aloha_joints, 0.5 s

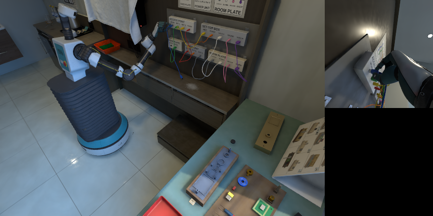R joints 45 36 85 -82 -38 83, 614 -523 1173, 61 -79 4, 3 8 100, 1, tips 19 34 124, 18 55 126, 6 45 63, -10 43 56, -22 42 51. Torso joints 202. Base. Camera -488 -1435 1643, 52 51 -68, 65 -76 -7
[0.793, 0.630, 1.476, -1.432, -0.662, 1.456, 0.01, 0.019, 0.034, 0.124, 0.018, 0.055, 0.126, 0.006, 0.045, 0.063, -0.010, 0.043, 0.056, -0.022, 0.042, 0.051, 0.202, 0.000, 0.000, 0.000]

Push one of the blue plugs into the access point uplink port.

[0.815, 0.611, 1.423, -1.492, -0.646, 1.508, 0.00, 0.024, 0.071, 0.105, 0.024, 0.019, 0.104, 0.006, 0.045, 0.063, -0.010, 0.044, 0.056, -0.022, 0.041, 0.052, 0.202, 0.000, 0.000, 0.000]
